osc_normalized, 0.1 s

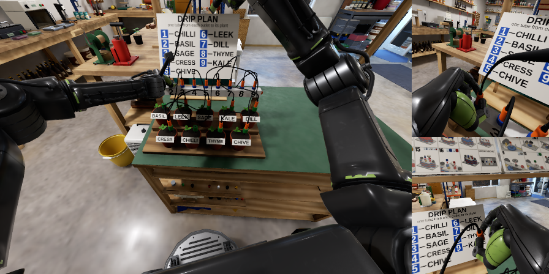R 658 -170 447, 73 23 -65, 58 -71 39, 2, tips 17 34 106, 18 57 109, 6 45 62, -10 43 56, -22 42 51. L 727 11 192, 57 -52 -63, -78 -58 -23, 0, tips 21 -35 106, 19 -56 107, 6 -45 62, -10 -43 56, -22 -42 51. Base. Camera 102 -17 492, 65 -14 -74, -21 -98 0

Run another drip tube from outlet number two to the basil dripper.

[-0.003, 0.001, 0.002, 0.000, 0.000, 0.000, 1.00, 0.004, -0.005, 0.006, 0.000, 0.000, 0.000, 0.000, 0.000, 0.000, 0.000, 0.000, 0.000, 0.000, 0.000, 0.000, -0.002, 0.001, 0.002, 0.000, 0.000, 0.000, 1.00, 0.019, 0.062, 0.031, -0.013, -0.069, 0.044, 0.000, 0.000, 0.000, 0.000, 0.000, 0.000, 0.000, 0.000, 0.000, 0.000, 0.000, 0.000]
